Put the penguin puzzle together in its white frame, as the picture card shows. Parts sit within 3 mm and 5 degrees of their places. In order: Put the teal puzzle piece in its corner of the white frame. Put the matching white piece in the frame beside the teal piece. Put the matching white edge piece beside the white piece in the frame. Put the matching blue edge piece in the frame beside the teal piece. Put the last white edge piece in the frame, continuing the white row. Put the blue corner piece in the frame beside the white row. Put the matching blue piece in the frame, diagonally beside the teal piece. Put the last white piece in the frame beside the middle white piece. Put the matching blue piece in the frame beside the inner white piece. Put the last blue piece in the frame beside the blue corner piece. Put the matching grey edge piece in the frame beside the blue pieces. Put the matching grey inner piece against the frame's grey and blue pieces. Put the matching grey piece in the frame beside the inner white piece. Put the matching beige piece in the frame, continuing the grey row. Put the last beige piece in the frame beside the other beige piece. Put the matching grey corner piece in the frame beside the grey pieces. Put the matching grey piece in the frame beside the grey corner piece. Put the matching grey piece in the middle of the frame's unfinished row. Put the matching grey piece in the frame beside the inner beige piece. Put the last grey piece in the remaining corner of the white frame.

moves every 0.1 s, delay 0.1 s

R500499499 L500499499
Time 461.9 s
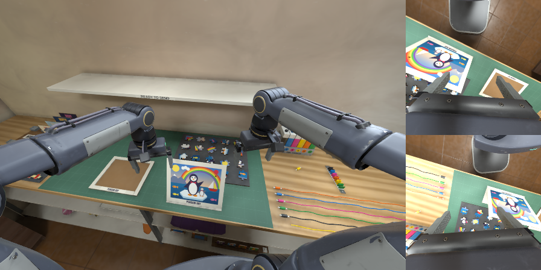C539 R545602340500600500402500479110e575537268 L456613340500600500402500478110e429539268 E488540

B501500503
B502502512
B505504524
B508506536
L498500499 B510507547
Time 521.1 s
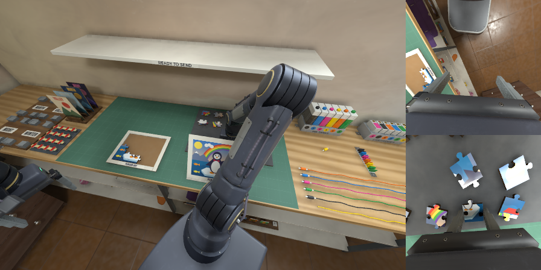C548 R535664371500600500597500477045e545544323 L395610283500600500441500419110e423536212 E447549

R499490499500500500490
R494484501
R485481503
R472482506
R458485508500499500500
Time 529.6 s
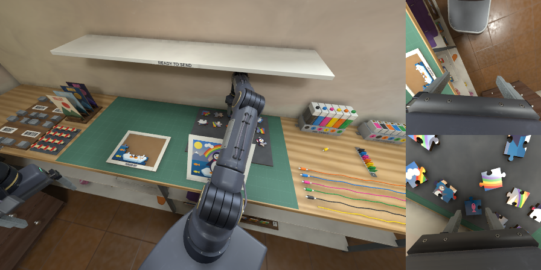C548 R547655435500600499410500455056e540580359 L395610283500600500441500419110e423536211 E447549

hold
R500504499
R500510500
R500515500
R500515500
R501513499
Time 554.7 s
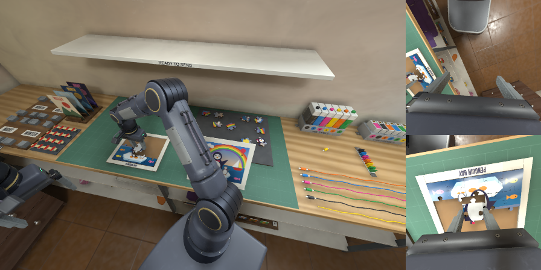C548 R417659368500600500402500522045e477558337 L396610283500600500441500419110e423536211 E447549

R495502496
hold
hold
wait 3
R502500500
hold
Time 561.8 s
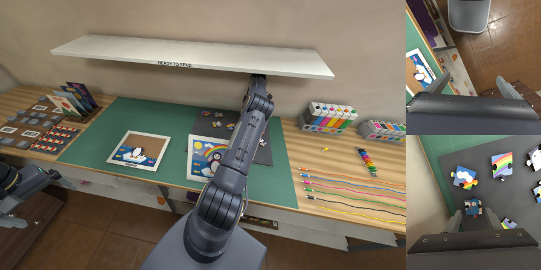C548 R569655432500600500468500405056e549584357 L395610283500600500441500419110e422536211 E447549

hold
hold
R499499498
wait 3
R501504498
R502510498
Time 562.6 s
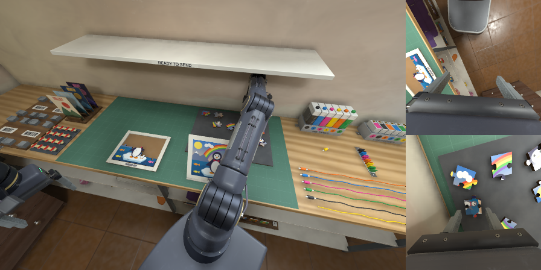C548 R569655432500600500468500405056e549583357 L395610283500600500441500419110e423536211 E447549

R502515498
R501515499
R500513499
R500510499
R501506498
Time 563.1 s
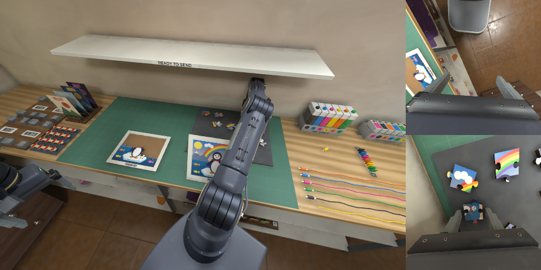C548 R569662432500600500468500405056e549586358 L395610283500600500441500419110e422536211 E447549

R501503498
hold
hold
hold
R500499499500500500460
R500499499500500500460
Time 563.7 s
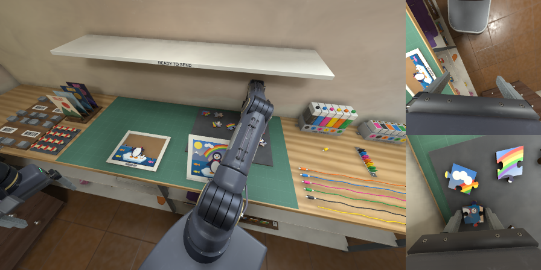C548 R570665432500600500468500405056e550587358 L395610283500600500441500419110e423536211 E447549

R500499499500500500460
R500498499500500500460
R500498499500500500490
R500499498500500500490
R500496498500500500490
R499489499500501500500
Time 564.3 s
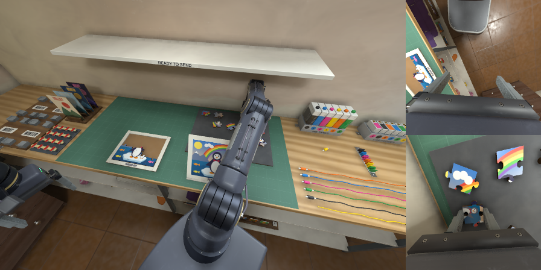C548 R569665432500600500468500405045e549587358 L395610283500600500441500419110e423536211 E447549

R495483501501505500500
R489480502501511500500
R480482505500519500500
R469485508500529500500
R459491510500537500500e483497507
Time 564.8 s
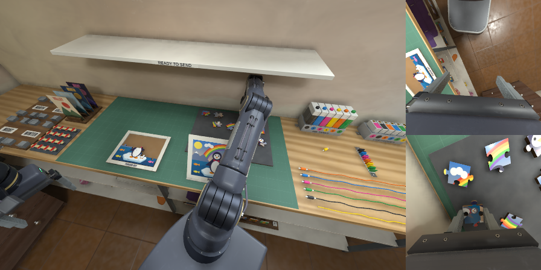C548 R565657433500600500454500411045e546584358 L395610283500600500441500419110e422536211 E447549

R454494510500542500500e479498508
R451496509500543501500
R447498508500544501500
R444498506500545500500
R442499503500545500500
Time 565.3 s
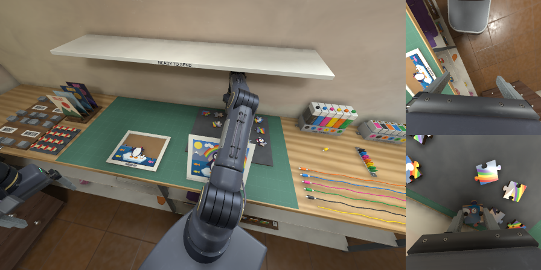C548 R541655438500600500406500465045e535581361 L395610283500600500441500419110e423536211 E447549

R439499500500545500500
R435499497500545501500
R434498494500544500500
R434498489500543500500
R434498484500541500500
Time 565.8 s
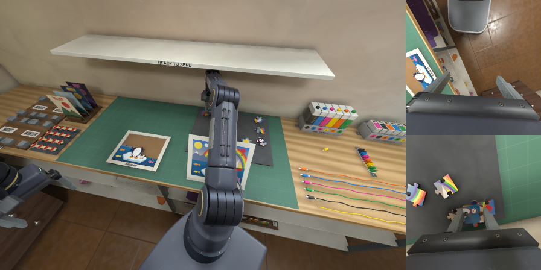C548 R508655438500600500410500543045e518578362 L396610283500600500441500419110e423536211 E447549

R435499481501538500500
R435499476500535500500
R438499472500532500500
R441498467500530501500e474486487
R442498463500528501500e475485485
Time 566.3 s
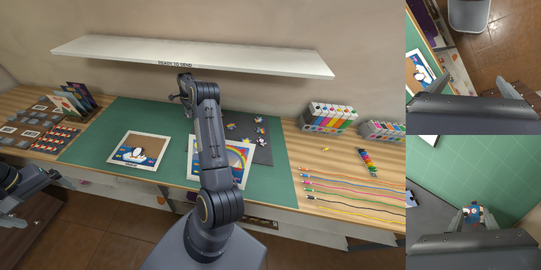C548 R475655427500600500455500589045e501571358 L396610283500600500441500419110e423536211 E447549

R445498459500525500500e475484483
R449499455500522500500e475484481
R452499451500519500500e477484479
R455499447500517500500e479484477
R459499444500515500500e481484476
